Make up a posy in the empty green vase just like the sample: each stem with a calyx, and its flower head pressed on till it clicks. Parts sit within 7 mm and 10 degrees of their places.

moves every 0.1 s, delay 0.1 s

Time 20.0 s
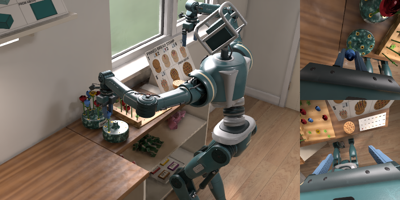C531 R560715769501600500561500579110e622683806 L449770656500600500561500580029e498718599

hold
hold
L500503500500500499510
hold
hold
L500499500
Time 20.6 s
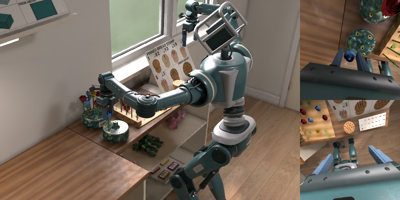C531 R560715769501600500561500579110e622684806 L449771656500600500561500580039e498718600

L500496500
L500485500
L500474500
L502471502
L505476506
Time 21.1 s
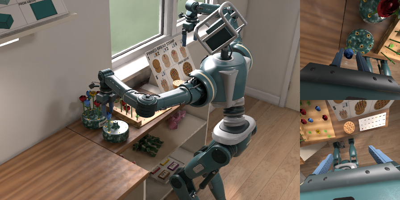C531 R560715769501600500561500579110e622683806 L449765656500600500561500580039e498717600

L514489519
L525501532500500500497e495492508
L531508539e493490512
L532511541e491490515
L533514542e489490519
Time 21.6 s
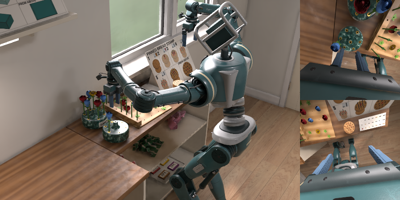C531 R561715769501600500561500579110e621684806 L461761672500600500560501580036e494712606

L533514542
L533515543
L533515542
L533515542
L532514542e488489541
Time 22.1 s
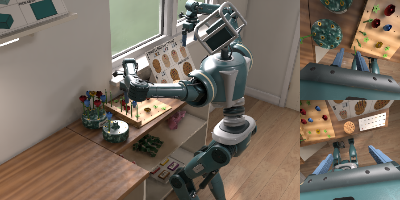C531 R560715769501600500561500579110e621684806 L477768693500600499560501580036e488708619

L532514543e490489545
L532514542e492494547
L533515543e494497550
L532515543e497499551
L532517542501500499500e500502551
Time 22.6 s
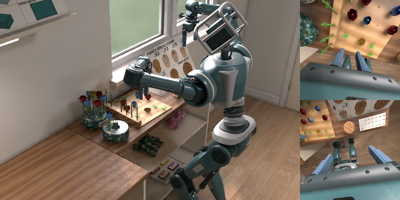C531 R560715769501600500561500579110e621684806 L495776716499600500560501580036e483703644

L531519540
L526524535
L520529527
L511530515
L503526505
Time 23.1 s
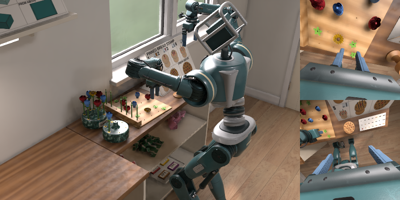C531 R561715770501600500561500579110e622683806 L510788736500600500560500580036e484708670

L499515500
hold
hold
L500500500
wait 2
L500512501
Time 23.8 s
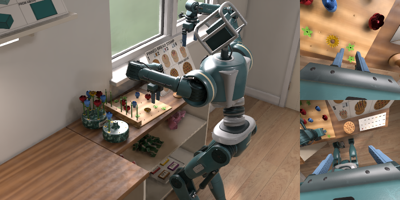C531 R560715769501600500561500579110e622683806 L511795737500600500561500580036e484712673

L499523502
L499525502e501511508
L500521501
L500513500
hold
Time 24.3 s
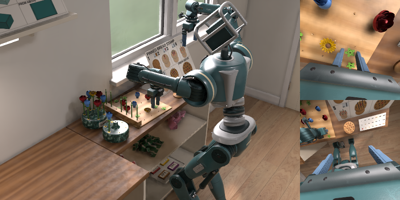C531 R560715769501600500561500579110e622683806 L511805738500600500561500579036e485717676

hold
L500500500500500500464
hold
hold
hold
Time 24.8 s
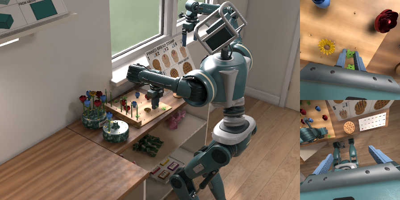C531 R560715769501600500561500579110e622683806 L511806738500600500561500579024e485717676

hold
hold
L500487499
L498474497500499500500
L490466490500497500500
L482462481499496500500
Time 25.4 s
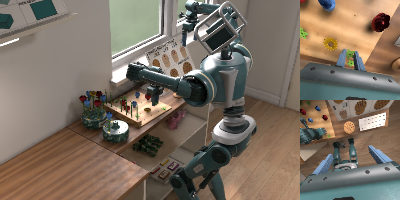C531 R561715769501600500561500579110e622683806 L510799737500600501560500580023e484714674

L476464475500496500500
L474470472500496500500
L472473470499496500500e499487459
L470475469499496500500e502488461
L469476468499497500500
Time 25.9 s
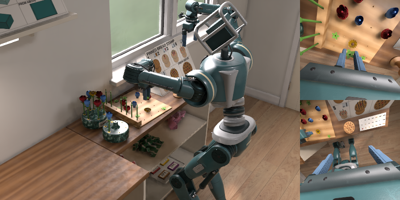C531 R560715769501600500561500579110e622684806 L496781722500600501553500585023e482705653

L469477467500497500500
L469478467500496500500
L470479469499496500500
L476483476499497501500
L483487482500498501500
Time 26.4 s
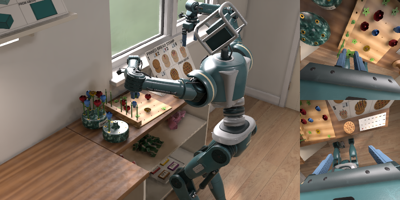C531 R560715769501600500561500579110e622684806 L479769704500600500547499588023e485704631

L491494491
hold
L500500500
hold
hold
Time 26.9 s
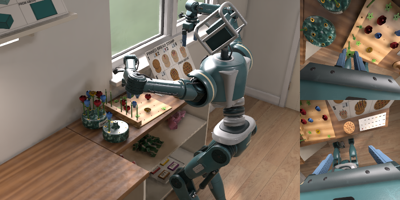C531 R561715769501600500561500579110e622684806 L476766701500600500546500589023e486705626

hold
L501508499e500499501
L502515498
L502518499
L501518500
L500518500
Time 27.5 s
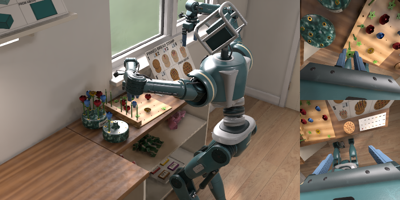C531 R560715769501600500561500579110e622683806 L477773700500600500546500589023e485706626

L500516500
L500510500
hold
hold
hold
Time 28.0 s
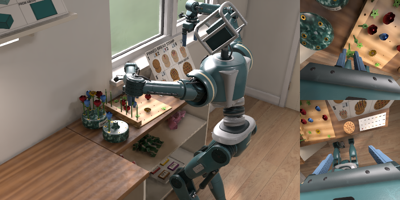C531 R561715769501600500561500579110e622683806 L477778700500600500546500589023e485708627

L500501499500500500512
hold
hold
hold
L500494501
L500482502
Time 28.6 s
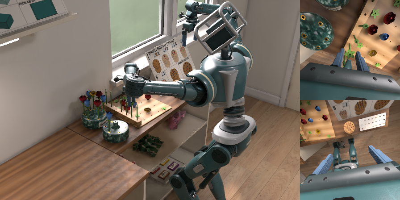C531 R561715769501600500561500579110e622683806 L477778700500600500546500589035e485708626

L504478510500502500500
L510484524499503500500e497487524
L513496536499504500517e495488537
L515507543500504499500e494494543
L516514545501504499500
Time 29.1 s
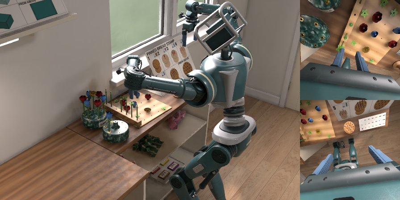C531 R561715769501600500561500579110e621684805 L480771710499600500550501587037e484703636

L516518544500503500500
L516521544500503500500
L517522544501503500500
L516522542501503500500
L516522543501503500500e509511546
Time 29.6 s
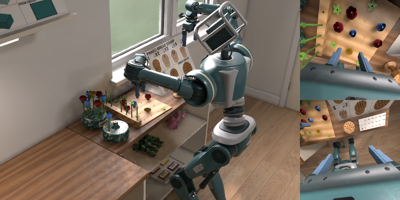C531 R560715770501600500561500579110e622683806 L489781735500600500555500583052e483706662

L515522543500503500500
L515522543500503500500
L514519538501503500500
L510515529
L506509517501501501500
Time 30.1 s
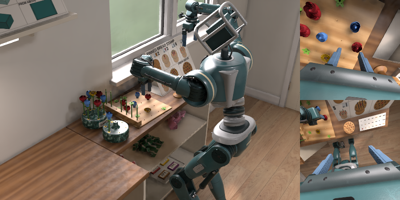C531 R560715770501600500561500579110e621683806 L498793759501600500560500580052e491716689

L502504507
hold
hold
L500500500
hold
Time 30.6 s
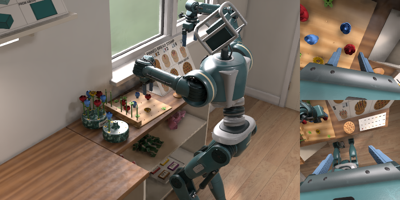C531 R561715769501600500561500579110e622683806 L499795762500600500561500579052e492717691

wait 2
L500509499
L500518499
L501521499
L501519500
L500511500
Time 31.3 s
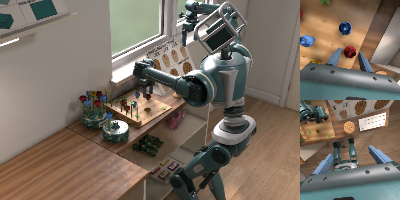C531 R560715769501600500561500579110e622683806 L499802762500600500561500579052e492722692

hold
L500500500
L500500500500500500460
L500500500500500500460
L500500500500500500460
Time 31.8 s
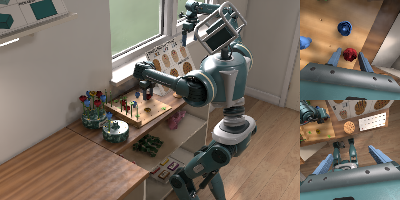C531 R560715769501600500561500579110e622683806 L499804762500600500561500579048e492722692

L500500500500500500460
L500500500500500500490
L500500500500500500490
L500500500500500500490
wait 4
L499487498
L498474495
L494466484
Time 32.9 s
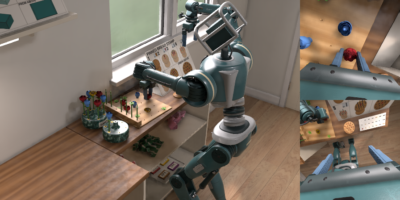C531 R560715770501600500561500579110e622683806 L499802762500600500561500579038e492721691

L490464472e488472471
L487467463
L486472459
L485476457
L484478456
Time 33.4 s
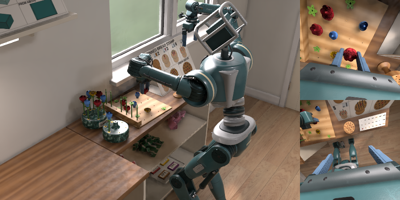C531 R561715769501600500561500579110e622684806 L494784746500600501561500579038e485708674

L484480455
L484481454
L483482455e501492453
L483482455
L484482455
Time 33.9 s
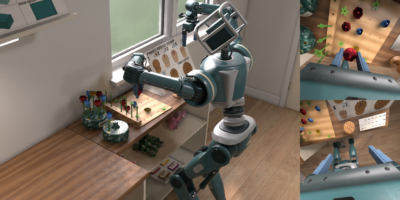C531 R560715769501600500561500579110e622684806 L485773721500600501561499579038e483703647

L484482456
L487486464
L491490474
L494495487
L498499496
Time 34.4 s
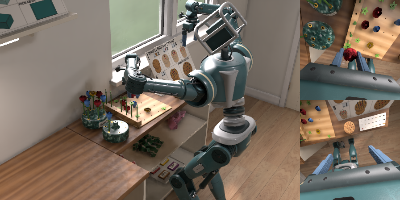C531 R560715769501600500561500579110e622684806 L478764700500600501561499579038e486705625

hold
hold
hold
L498507501
L497514502
L498517502e498503503
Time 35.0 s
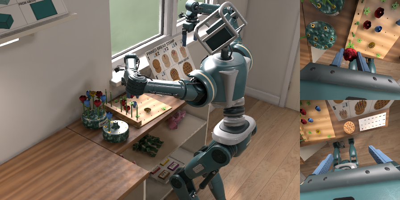C531 R561715769501600500561500579110e622684806 L477766699500600500561500580038e486706625

L499517501e499501502
L500516500
L501515500
L501516498
hold
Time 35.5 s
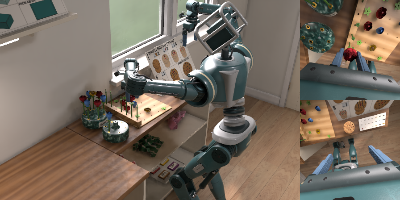C531 R561714769501600500561500579110e622684806 L477771700500600501561499579039e486706626

L499512498
hold
hold
hold
L501499498
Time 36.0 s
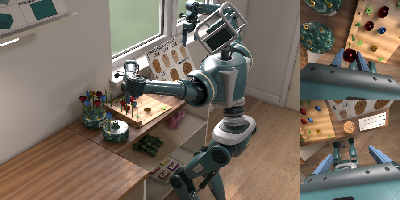C531 R561715769501600500561500579110e622684806 L476774700500600501561500579038e485707626

L501493498500500501500
L500491499503500504500
L500493500505500507500
L500496501507500510500
L499497501510500512500
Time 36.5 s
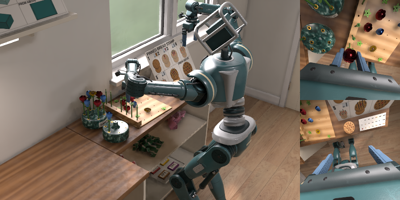C531 R561715769501600500561500579110e621684805 L476771700494600504561500579038e487707623

L499497501511500513500
L499497501510500513500
L499497501510500513500
L499497501509500512500
L499499501507500509500
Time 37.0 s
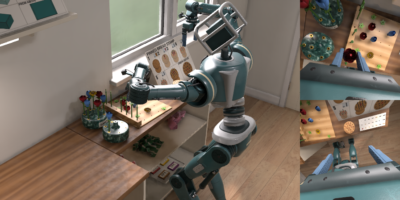C531 R560715769501600500561500579110e622684805 L476769700470593523561500579038e490710613

L500501500505500506500
L500501500503500503500
L500500500
hold
hold
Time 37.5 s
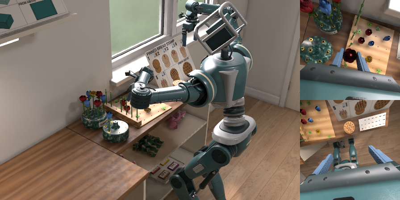C531 R560715769501600500561500579110e622684806 L475769701461587530561499579038e492713609

hold
L499500502501500502500
L498501504502500503500
L499503503e499498503
L499504501e500496500
